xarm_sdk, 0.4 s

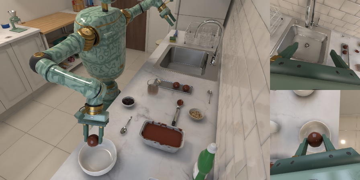R 370 -669 140, 10 -41 -91, -97 -24 0, 49. L 417 381 330, 71 6 -70, 8 -100 0, 110. Base. Camera 687 -973 716, -31 72 -62, 91 40 0
right.set_servo_cartesian([370.2, -668.7, 140.3, -179.9, -25.0, -76.1])
right.set_gripper_position(377)
left.set_servo_cartesian([416.6, 380.9, 330.0, -179.9, -45.4, 4.7])
left.set_gripper_position(850)
base.move(0.0, 0.0, 0.0)

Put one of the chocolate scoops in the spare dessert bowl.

right.set_servo_cartesian([377.7, -689.0, 90.5, -179.9, -25.0, -76.0])
right.set_gripper_position(360)
left.set_servo_cartesian([416.7, 380.9, 330.0, -179.9, -45.4, 4.7])
base.move(0.1, 0.0, 0.0)
